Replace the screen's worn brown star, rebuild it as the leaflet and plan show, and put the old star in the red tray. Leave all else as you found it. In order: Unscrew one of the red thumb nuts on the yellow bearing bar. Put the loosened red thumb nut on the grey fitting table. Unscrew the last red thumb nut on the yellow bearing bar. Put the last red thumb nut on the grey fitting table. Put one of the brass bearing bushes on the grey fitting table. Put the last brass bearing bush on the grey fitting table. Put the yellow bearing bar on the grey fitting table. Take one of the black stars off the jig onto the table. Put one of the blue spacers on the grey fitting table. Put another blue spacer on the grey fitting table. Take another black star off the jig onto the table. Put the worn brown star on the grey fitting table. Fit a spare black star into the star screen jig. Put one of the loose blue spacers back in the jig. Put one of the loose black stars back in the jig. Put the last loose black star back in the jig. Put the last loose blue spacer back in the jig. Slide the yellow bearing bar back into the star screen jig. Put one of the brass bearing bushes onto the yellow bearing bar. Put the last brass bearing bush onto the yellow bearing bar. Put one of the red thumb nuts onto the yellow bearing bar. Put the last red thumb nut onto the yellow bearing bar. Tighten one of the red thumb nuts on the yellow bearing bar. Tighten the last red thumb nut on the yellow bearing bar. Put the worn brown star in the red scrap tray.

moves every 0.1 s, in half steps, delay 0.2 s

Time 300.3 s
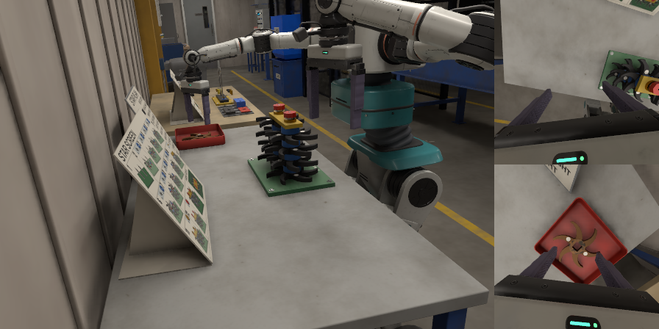C521 R442593649499600500426499567097e516521668 L546564473500600500448500585128e602521428

R588460485
R594480482
R588494482
R569500486
R549502490
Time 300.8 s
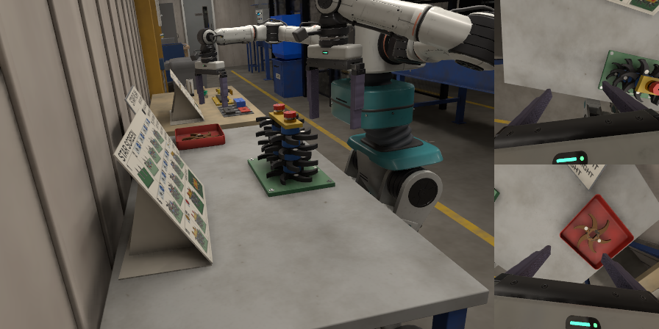C521 R462582645498600501426498567128e530518683 L546564473500600500448500585128e602521428

R529502494 L500500500
hold
hold
hold
hold
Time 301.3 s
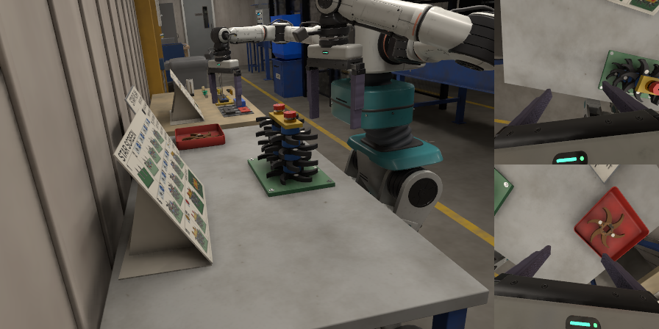C521 R472583644499600500426499567128e534519686 L546564473500600500448500585128e602521428

hold
hold
hold
hold
hold
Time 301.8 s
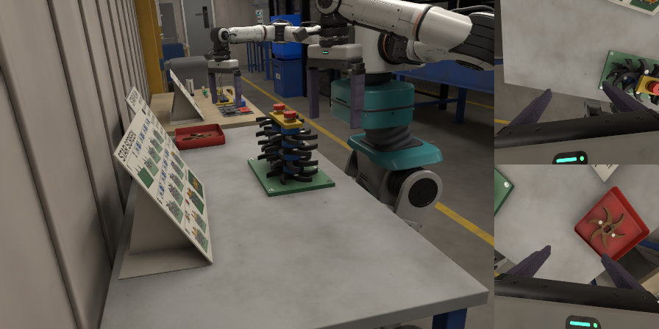C521 R472583644500600500426500567128e534519686 L546564473500600500448500585128e602521428

hold
hold
hold
hold
hold
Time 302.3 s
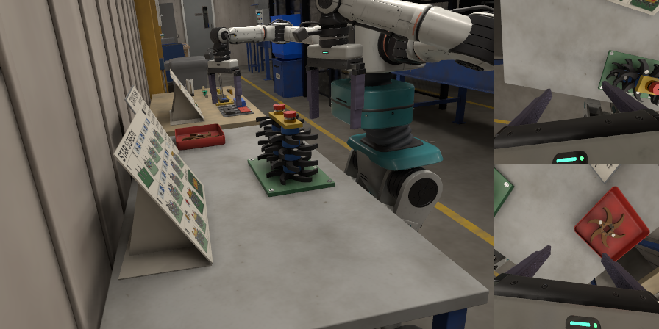C521 R472583644500600500426500567128e534519686 L546564473500600500448500585128e602521428

done
